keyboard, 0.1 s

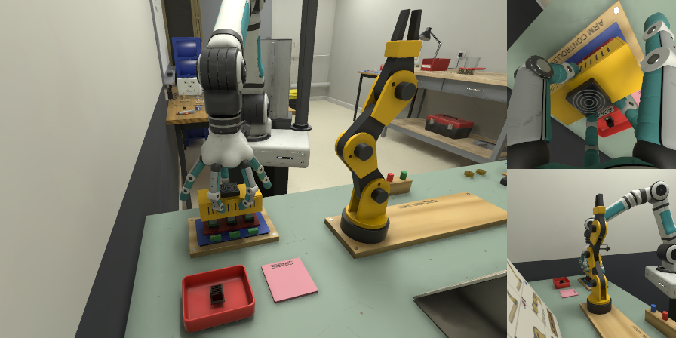R -54 292 464, 0 100 0, 26 0 -97, 58, tips 0 -39 146, 94 -30 144, 21 29 146, -21 30 146, -93 -30 143. Base. Camera 1188, 0 44 90, 100 1 0

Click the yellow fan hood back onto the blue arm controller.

> x15 ring -1 0 0 little 1 1 1
